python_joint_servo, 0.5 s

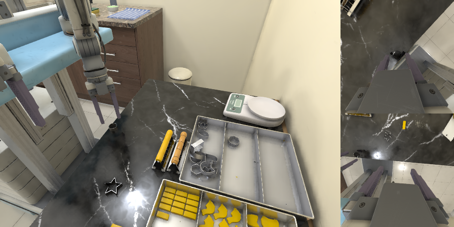R joints 27 4 136 0 40 -27, 524 -310 244, 0 0 -100, 0 -100 0, 80. L joints -47 43 145 2 -24 2, 497 -43 53, 20 -20 -96, -69 -73 0, 46. Torso joints 723. Camera 836 -427 473, -22 73 -65, 96 29 1
right.servo_j([0.474, 0.077, 2.372, 0.000, 0.692, -0.474])
right.gripper.move(0.080)
left.servo_j([-0.821, 0.748, 2.526, 0.036, -0.416, 0.031])
left.gripper.move(0.046)
torso.move(0.723)

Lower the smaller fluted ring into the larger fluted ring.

left.servo_j([-0.819, 0.868, 2.482, 0.029, -0.492, 0.038])
